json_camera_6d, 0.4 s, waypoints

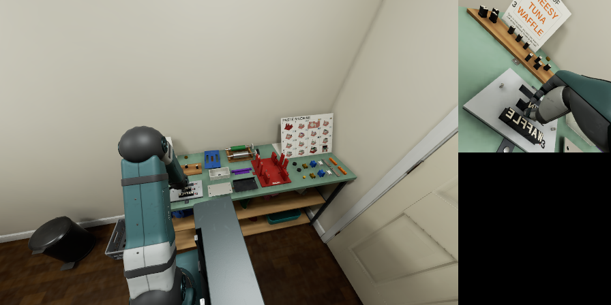R -263 212 909, 1 75 67, -19 -65 73, 4, tips 15 33 125, 15 60 126, 6 44 70. Base. Head -105 41. Camera 797, 0 -75 -66
{"arm": {"position": [-0.263, 0.212, 0.909], "rotation": [-0.982, 0.133, -0.134, -0.189, -0.652, 0.734], "gripper": 0.004, "thumb": [0.015, 0.033, 0.125], "index": [0.015, 0.060, 0.126], "middle": [0.006, 0.044, 0.070]}, "base": [0.000, 0.000, 0.000], "head": [-1.834, 0.721]}

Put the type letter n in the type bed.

{"arm": {"position": [-0.263, 0.211, 0.910], "rotation": [-0.982, 0.133, -0.135, -0.189, -0.652, 0.735], "gripper": 0.011, "thumb": [0.015, 0.029, 0.125], "index": [0.015, 0.064, 0.126], "middle": [0.006, 0.044, 0.069]}, "base": [0.000, 0.000, 0.000], "head": [-1.834, 0.721]}
